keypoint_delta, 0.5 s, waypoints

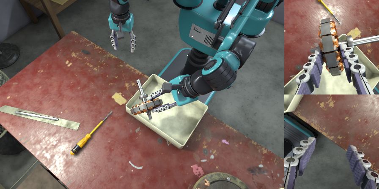R -75 639 583, 0 100 0, -98 0 20, 60. L 48 616 298, -58 81 7, -33 -32 89, 31. Camera 830, 0 88 48, 100 0 0

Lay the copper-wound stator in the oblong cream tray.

R501500500499500500499499500 L606530549461454496475482549
